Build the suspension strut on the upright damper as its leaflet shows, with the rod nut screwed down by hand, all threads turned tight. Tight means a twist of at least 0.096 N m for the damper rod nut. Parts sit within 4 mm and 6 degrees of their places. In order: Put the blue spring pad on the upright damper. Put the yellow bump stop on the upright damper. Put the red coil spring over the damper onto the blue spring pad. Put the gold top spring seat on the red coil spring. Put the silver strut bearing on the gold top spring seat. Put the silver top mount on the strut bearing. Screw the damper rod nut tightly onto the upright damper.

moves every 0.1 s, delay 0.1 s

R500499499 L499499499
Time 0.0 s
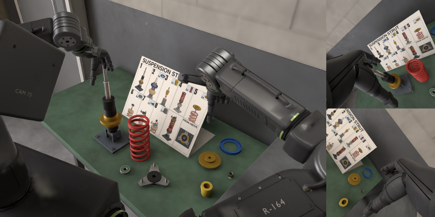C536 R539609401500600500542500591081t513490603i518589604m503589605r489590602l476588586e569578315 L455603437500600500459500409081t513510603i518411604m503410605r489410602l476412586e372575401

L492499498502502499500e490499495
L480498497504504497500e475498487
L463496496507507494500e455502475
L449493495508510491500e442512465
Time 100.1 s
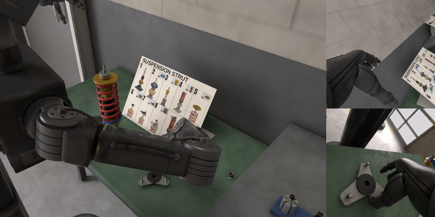C536 R497692420499600500401499511039t513508604i517584605m504534554r491533591l483531546e522614356 L409589539559581492419557487081t513510603i518411604m503410605r489410602l476412586e326604492

R499516500e498506507
R500515500500500500500
R502513501
R503511501
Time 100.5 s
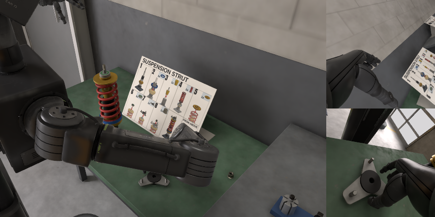C536 R497698421500600500401500510039t513508604i517584605m504534554r491533591l483531546e521617358 L409589539559581492419557487081t513510603i518411604m503410605r489410602l476412586e325604492

R502507501
Rr500502501
Rr499502502
hold
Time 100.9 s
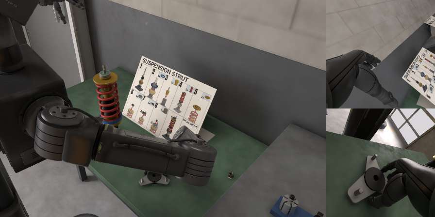C536 R498700421500600500401500510039t513508604i517584605m504534554r491534591l483531546e521618359 L409589539559581492419557487081t513510603i518411604m503410605r489410602l476412586e325604492

Rr500500501
Rr500499499
Rr501498498
R499495498r500499499
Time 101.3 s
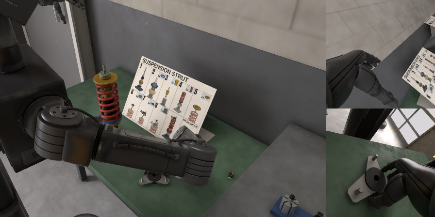C536 R498700421500600500401500511039t513508604i517584605m504534554r491534592l483531546e521618359 L409589539559581492419557487081t513510603i518411604m503410605r489410602l476412586e325604492

R498486497r500499499
R497476496
R498470497r500501500
R500469498r500501500
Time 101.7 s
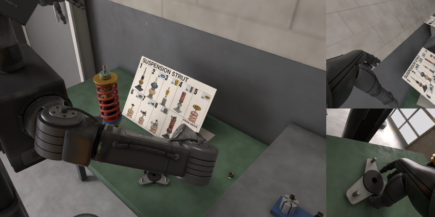C536 R497695421500600500401500511039t513508604i517584605m504534554r491533591l483531546e522614357 L409589539559581492419557487081t513510603i518411604m503410605r489410602l476412586e325604492

R502470499e504483494
R502477499
R501486498
hold
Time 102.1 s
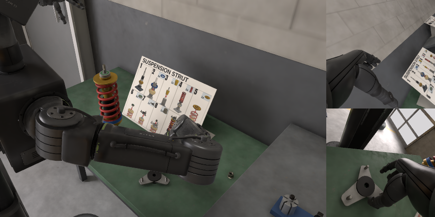C536 R498686421500600500401500511039t513508604i517584605m504534554r491534591l483531546e523610355 L409589539559581492419557487081t513510603i518411604m503410605r489410602l476412586e325604492

hold
hold
R500488501
R500480503
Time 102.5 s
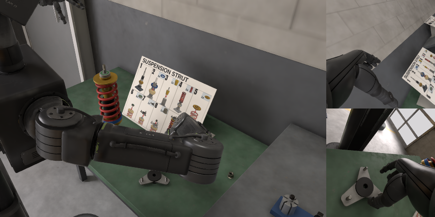C536 R498685421500600500401500511039t513508604i517584605m504534554r491534591l483531546e523609355 L409589539559581492419557487081t513510603i518411604m503410605r489410602l476412586e325604492

R500489503
R500508502
R499523501
R498527501
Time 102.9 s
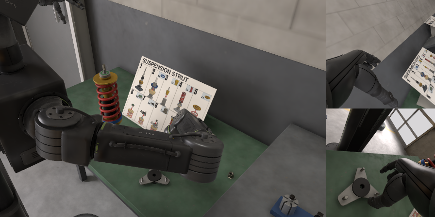C536 R498685422500600500401500511039t513508604i517584605m504534554r491534591l483531546e523610356 L409589539559581492419557487081t513510603i518411604m503410605r489410602l476412586e325604492

R498525500e498510510
R498522499e498509507
R499520499
R499518499
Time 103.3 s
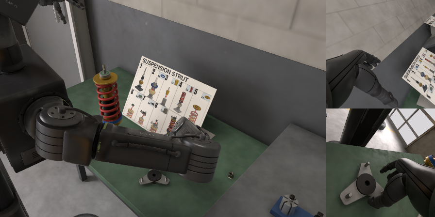C536 R497693422500600500401500510039t513508604i517584605m504534554r491534591l483531546e522614358 L409589539559581492419557487081t513510603i518411604m503410605r489410602l476412586e325604492

R500517499
R501515499
R502514500
R502511501
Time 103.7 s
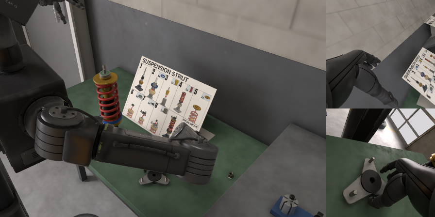C536 R498698422500600500401500511039t513508604i517584605m504534554r491534591l483531546e521617360 L409589539559581492419557487081t513510603i518411604m503410605r489410602l476412586e325604492

R502507501
hold
hold
R500500499
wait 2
Rt500509500i500494501
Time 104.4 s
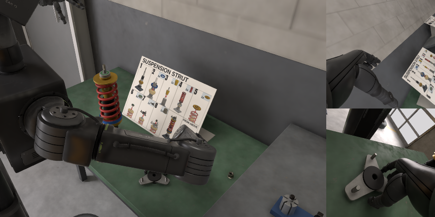C536 R498700423500600500401500511039t513508604i517584605m504534554r491534591l483531546e521618360 L409589539559581492419557487081t513510603i518411604m503410605r489410602l476412586e325604492

Rt499517500i501490502
Rt499518500i501490502
Rt500516499i500490501
Rt501516498i500490501
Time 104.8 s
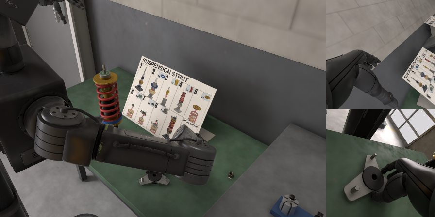C536 R498700423500600500401500511020t512522605i518576607m504534554r491534591l483531546e521618360 L409589539559581492419557487081t513510603i518411604m503410605r489410602l476412586e325604492

Rt502519496i500490501
Rt501519496
Rt501519495r500499501
Rt502519495
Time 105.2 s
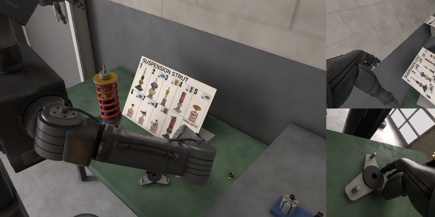C536 R498700423500600500401500511017t510527605i519578607m504534554r491534591l483531546e521618360 L409589539559581492419557487081t513510603i518411604m503410605r489410602l476412586e325604492

Rt504519495
Rt505518495r500499500
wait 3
R499499499
R499498499
Rt506517495r500501499
R500497499r500503499
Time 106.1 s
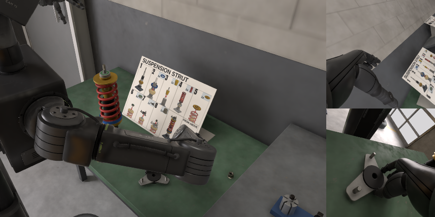C536 R498700423500600500401500511016t510528605i519580607m504534554r491533591l483531546e521618360 L409589539559581492419557487081t513510603i518411604m503410605r489410602l476412586e325604492

R500496499t507516495i499488501r500504500
R500494499r500504501
R500492499r500503502
R500489499r500502502
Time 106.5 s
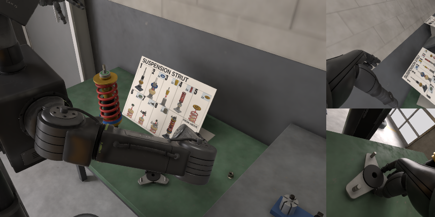C536 R498699423500600500401500511016t512529605i519581606m504534554r491535591l483531546e521617360 L409589539559581492419557487081t513510603i518411604m503410605r489410602l476412586e325604492

R500486499
R500484499
R499484499
R499488499e502492500
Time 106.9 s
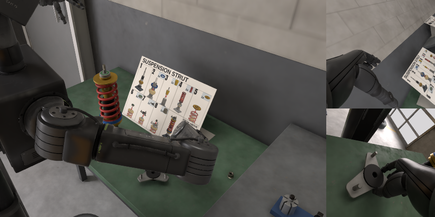C536 R498695423500600500401500511016t513529605i519581606m504534554r491536592l483531546e522615359 L409589539559581492419557487081t513510603i518411604m503410605r489410602l476412586e325604492

hold
hold
hold
R500485499
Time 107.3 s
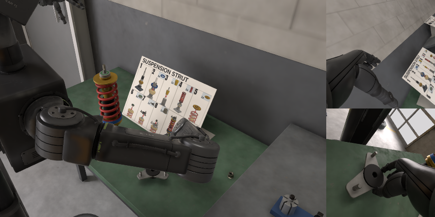C536 R498693423500600500401500511016t513529605i519581606m504534554r491536592l483531546e522614359 L409589539559581492419557487081t513510603i518411604m503410605r489410602l476412586e325604492

R500471499
R500453499
R500442499e505472489
R500435499e505467490
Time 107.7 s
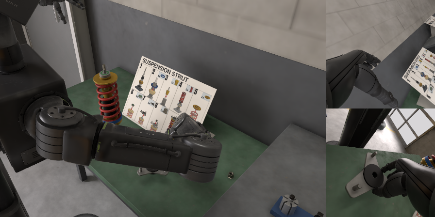C536 R498683423500600500401500511016t513529605i519581606m504534554r491536592l483531546e523608355 L409589539559581492419557487081t513510603i518411604m503410605r489410602l476412586e325604492

R500432499
R499431499
R499431500499501501500e502466493
R497431502499502501500e500462497
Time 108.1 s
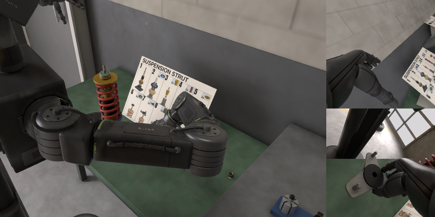C536 R498660423501600501401500511016t513529605i519581606m504534554r491536592l483531546e524597351 L409589539559581491419557487081t513510603i518411604m503410605r489410602l476412586e325604492

R494432505500503501500e499462501
R490433510500505501500e498467504
R486435514500507500500e498472505
R482438519500510500500e497472512
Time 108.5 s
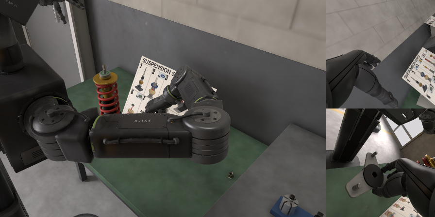C536 R496638425500600501401500515016t513529605i519581606m504534554r491536592l483531546e524585352 L409589539559581492419557487081t513510603i518411604m503410605r489410602l476412586e325604492

R477441524501512500500e497473514
R473445529502514500500e495470519
R470449533502516500500e494471523
R467455536502518500500e493473527
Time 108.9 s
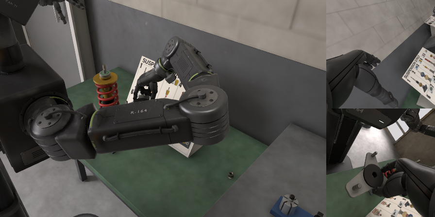C536 R489618434501600502404501529016t513529605i519581606m504534554r491536592l483531546e522575358 L409589539559581492419557487081t513510603i518411604m503410605r489410602l476412586e325604492

R464460539502520500500
R461466542502521500500
R460471545503522500500e483468536
R458478547503523500500e478465537
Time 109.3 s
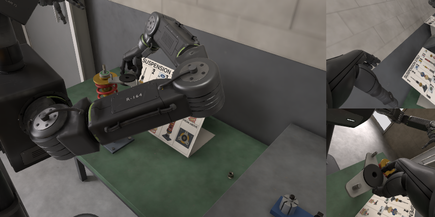C536 R477605448503600502413501550016t513529605i519581606m504534554r491536592l483531546e518565369 L409589539559581492419557487081t513510603i518411604m503410605r489410602l476412586e325604492

R458484547503523499500e473463538
R458492546503523499500e469465539
R461499543503521499500e467468538
R470508534503517499500
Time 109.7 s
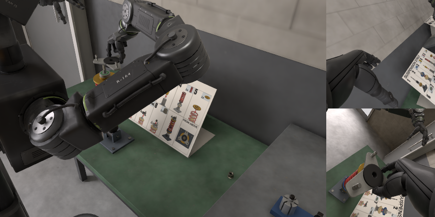C536 R463601464505600503429501571016t513529605i519581606m504534554r491536592l483531546e508553382 L409589539559581492419557487081t513510603i518411604m503410605r489410602l476412586e325604492

R480513523502512499500
R490511511
R496506503502503500500
hold
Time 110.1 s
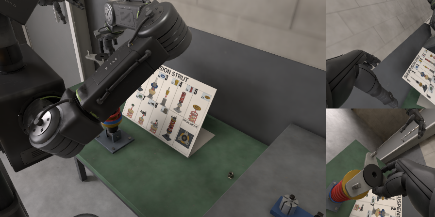C536 R456605472507600504439501580016t513529605i519581606m504534554r491536592l483531546e503549388 L409589539559581492419557487081t513510603i518411604m503410605r489410602l476412586e325604492

hold
R500499499
hold
hold
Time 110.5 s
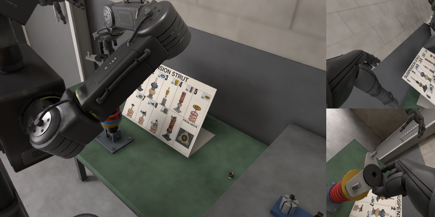C536 R456605472507600505440500580016t513529605i519581606m504534554r491536592l483531546e503549388 L409589539559581492419557487081t513510603i518411604m503410605r489410602l476412586e325604492

R500501498500502501500
R501504497499504501500
R501508497
R500510498
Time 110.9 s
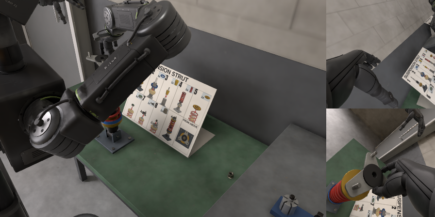C536 R456606472506600504442500582016t513529605i519581606m504534554r491536592l483531546e503549388 L409589539559581492419557487081t513510603i518411604m503410605r489410602l476412586e325604492

R500512498500501500500
R500512498
R500514498
R499515498
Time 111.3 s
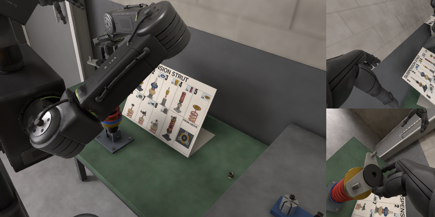C536 R456611472506600504443500582016t513529605i519581606m504534554r491536592l483531546e503550389 L409589539559581492419557487081t513510603i518411604m503410605r489410602l476412586e325604492

R499515498
R499514498e498501505
R500510498t502515495r500496499
Rt501515495r500495498
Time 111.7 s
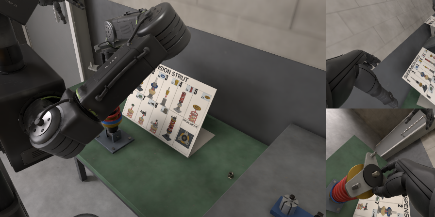C536 R456616472506600504443500582016t513529605i519581606m504534554r491536592l483531546e502550390 L409589539559581492419557487081t513510603i518411604m503410605r489410602l476412586e325604492

Rr500495498
Rt501515495
Rr500501500
Rt501516495r500502501
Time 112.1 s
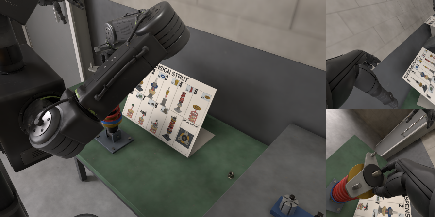C536 R456617472506600504443500582015t512530605i519581606m504534554r491531590l483531546e502550390 L409589539559581492419557487081t513510603i518411604m503410605r489410602l476412586e325604492

Rt499490500i499500500
Rt502484501i499500500
Rt506481501
Rt505480499i501499500
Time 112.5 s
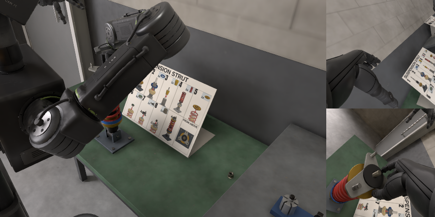C536 R456617472506600504443500582028t514517606i519582606m504534554r491533591l483531546e503550390 L409589539559581492419557487081t513510603i518411604m503410605r489410602l476412586e325604492

R500500498t500484498
Rt497489498
Rt496496499
Rr500501500
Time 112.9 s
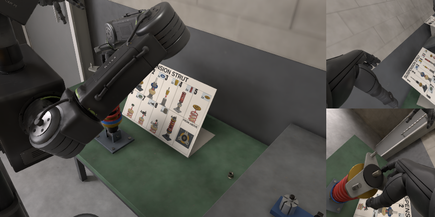C536 R456617472506600504443500582043t513502604i519582606m504534554r491533591l483531546e503550390 L409589539559581492419557487081t513510603i518411604m503410605r489410602l476412586e325604492

Rr500502500
hold
Rr500500501
Rr500499500
hold
Rr500499499
R499498499
R499492500
R498483502
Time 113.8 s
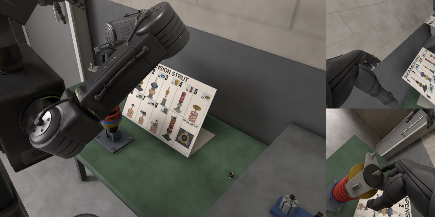C536 R456617472506600504443500582043t512503604i519582606m504534554r491533591l483531546e502550390 L409589539559581492419557487081t513510603i518411604m503410605r489410602l476412586e325604492

R498471501
R500464500t500501500
R505465496500503500500t500502500e497490489
R512472492500508500500
